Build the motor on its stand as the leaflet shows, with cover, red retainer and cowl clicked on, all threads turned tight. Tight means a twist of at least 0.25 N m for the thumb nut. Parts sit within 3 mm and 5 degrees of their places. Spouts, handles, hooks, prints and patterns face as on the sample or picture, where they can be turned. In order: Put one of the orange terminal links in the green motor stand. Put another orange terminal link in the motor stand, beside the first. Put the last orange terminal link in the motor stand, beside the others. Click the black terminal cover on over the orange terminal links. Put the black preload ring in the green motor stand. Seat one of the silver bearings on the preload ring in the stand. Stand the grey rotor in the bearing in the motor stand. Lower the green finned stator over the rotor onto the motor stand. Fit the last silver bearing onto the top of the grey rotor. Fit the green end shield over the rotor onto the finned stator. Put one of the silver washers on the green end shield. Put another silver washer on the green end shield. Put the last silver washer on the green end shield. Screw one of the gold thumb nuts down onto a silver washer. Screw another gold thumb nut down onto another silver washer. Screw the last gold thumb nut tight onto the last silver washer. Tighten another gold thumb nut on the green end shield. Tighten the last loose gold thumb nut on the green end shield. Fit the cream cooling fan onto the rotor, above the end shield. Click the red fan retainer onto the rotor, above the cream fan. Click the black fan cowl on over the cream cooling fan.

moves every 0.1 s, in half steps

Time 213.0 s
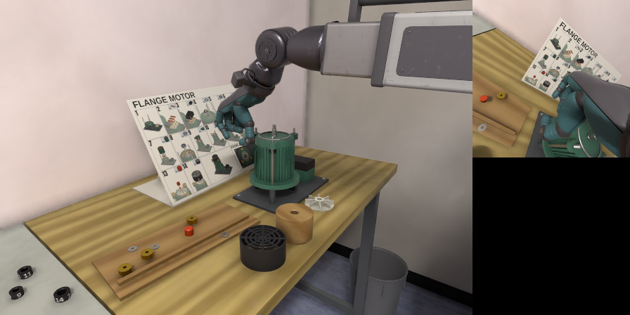C519 R493550413497600500432498574019t516518607i517568605m506536586r491531579l482532571e538502382

R421532435500462500500t501510497i500496500
R425542441500462500500t501510498
R428550443500464500500t500503499i500497499r500500499
R428554443500464500500t501508497i502489495m500499497r500499496l501499498
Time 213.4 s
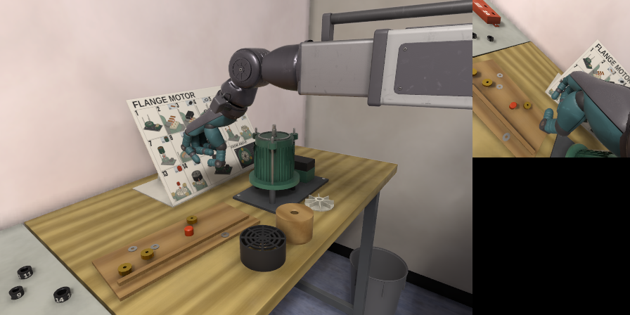C519 R477560400498600500415499553008t517527604i518564604m506536586r491531579l482532570e527509377

R429558441502464501500t500499500i500499500m500501500r500500499l501500500
R431558443502464501500t500501500m500501501l500500501
R431558445500464500500t500501500i499505502
R433556447500464500500t500502500
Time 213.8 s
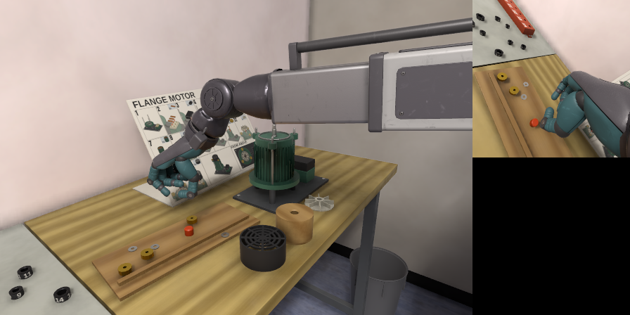C519 R463572388499600500404499529005t517530603i518564605m506537586r491531578l481532570e515519372

R439550451499468502500
R457538465499476502500
R473524480499486502500
R487512490
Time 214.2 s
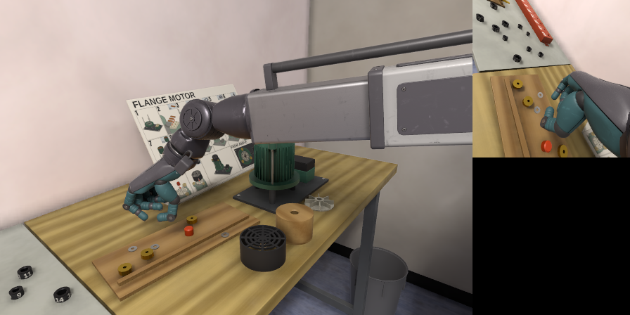C519 R454579380498600500401498514005t517531603i518564605m506537587r491531578l481532570e506526370

R496504499500498500500
hold
hold
hold
R500506503499494502500
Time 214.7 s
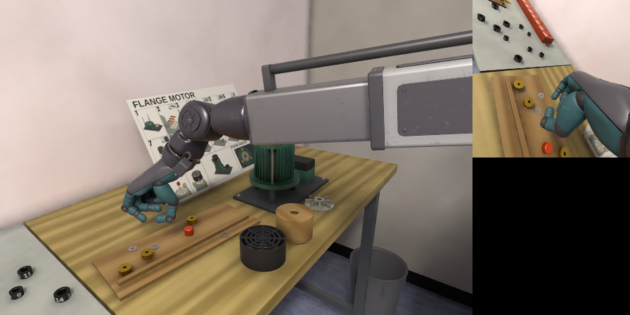C519 R454579380498600500401498514005t517531603i518564605m506537587r491531578l481532570e506526370

R500516503499488502500
R499534504500486500500
R499550504500486500500
R500556503
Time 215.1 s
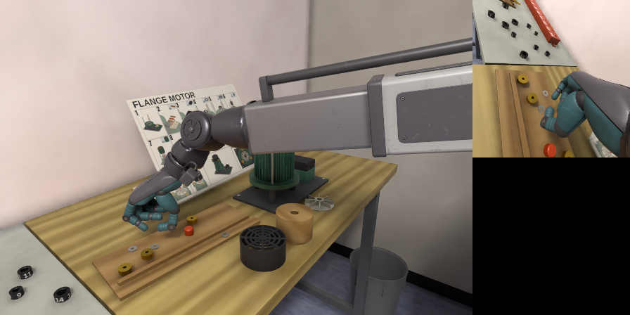C519 R454586381498600500400498504005t517531603i518564605m506537587r491531578l481532570e505532373

R502550501
R500536500
R499520502
hold
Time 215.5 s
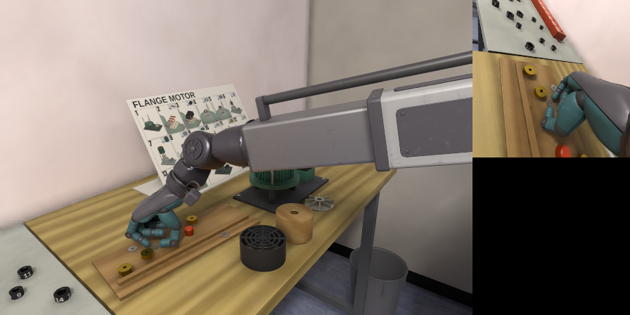C519 R454594381498600500400498503005t517531603i518564604m506537587r491531578l481532570e505539373

hold
Ri500501501
hold
hold
R502502501
R502504501
Ri499501501
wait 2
Rt500503500i500497500
Rt500504501i500496500
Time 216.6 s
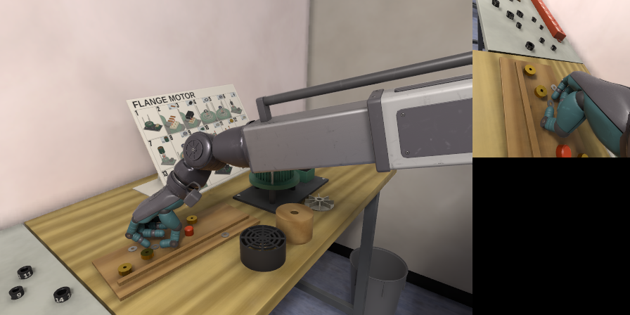C519 R454594381498600500400498504004t517531604i518564604m506537587r491531578l481532570e505539373

Rt500504501
Rt500503500i500496500
Ri500496499
R499502502t501502500i501496499
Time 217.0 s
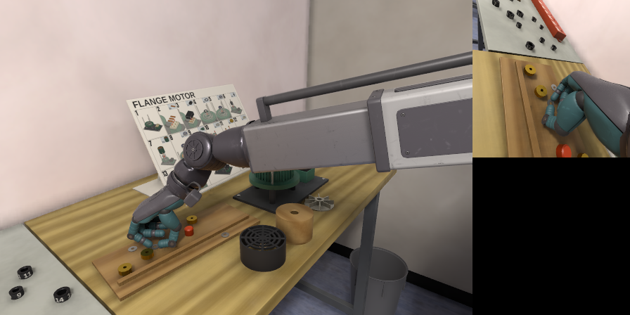C519 R454594381498600500400498504000t517535604i519560604m506537587r491531578l481532570e505539373

Rt500500499i500498499r500500499l501500500
Rt501502498i501496498m500498496r500499496l501500497
Rl502499496
Rt501504498i501495498m500498496r500499496
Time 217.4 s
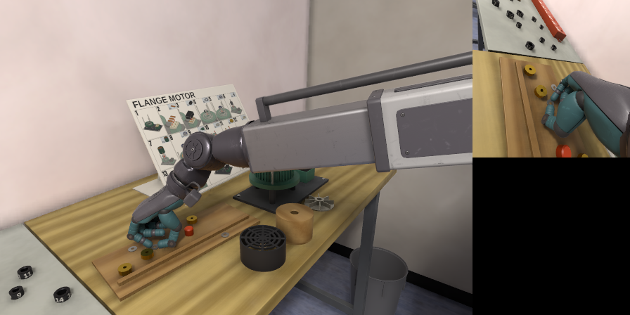C519 R454594381498600500400498503000t518535604i519559604m506535584r491531576l482531568e505539373

Rt500503498m500498496r500499496l502500496
Rm500498496r500499496l502500496
Rm500499496r500499496l501500496
R500498503m500499496r500499496l501500497
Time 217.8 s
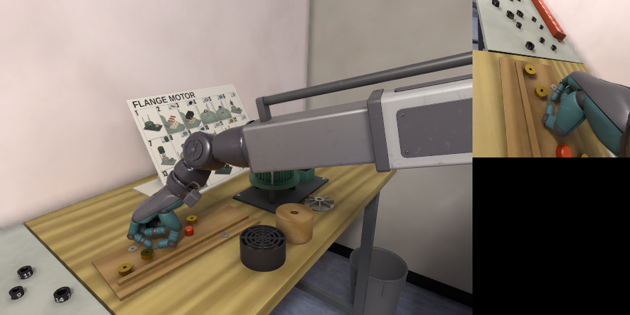C519 R454594381498600500400498503000t518535604i519559604m507533579r491529572l484531562e505539373

Rm500499496r500499496l500500497
R502490504m500499496r500499496
R510478507
R526462519m500500498r500500497
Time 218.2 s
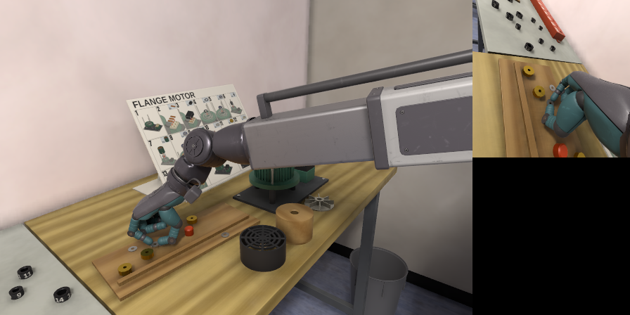C519 R455592381498600500400498503000t518535604i519559605m507532574r492528568l483531559e506537374

R543450535
R559440547
R569436552
R573432555500502500500
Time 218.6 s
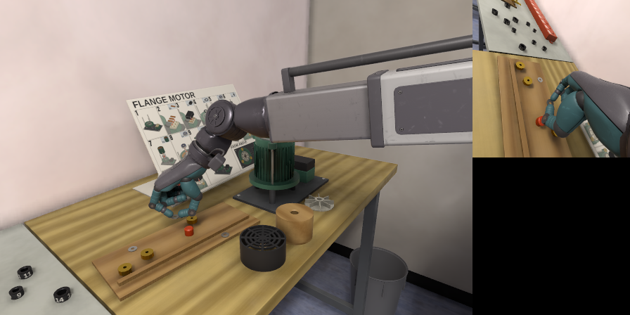C519 R466579390498600500400498504000t518535604i519559605m507532573r492528567l483531559e517527380

R574434558
R574434558
R572432557
R573432555501502498500
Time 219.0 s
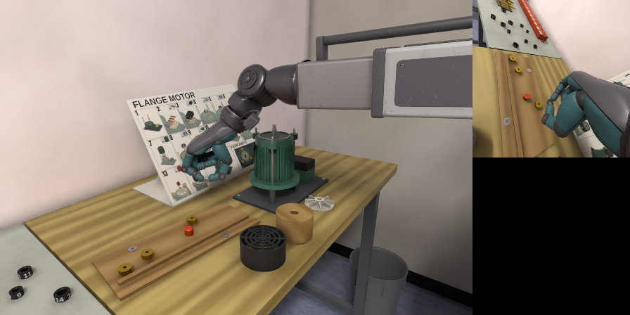C519 R482565402497600500400497504000t518535604i519559605m507532573r492528567l483531559e531515389

R573434555
R574434558498502499500
R573432560
R572432557
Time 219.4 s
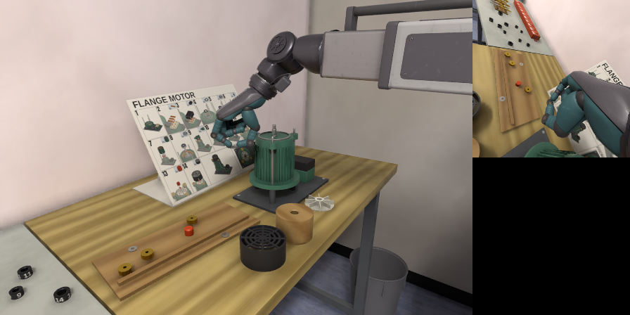C519 R498551414497600500400497506000t518535604i519559605m507532573r492528567l483531559e544503398

R572434557501502498500
R572442557
R574456558
R577482561
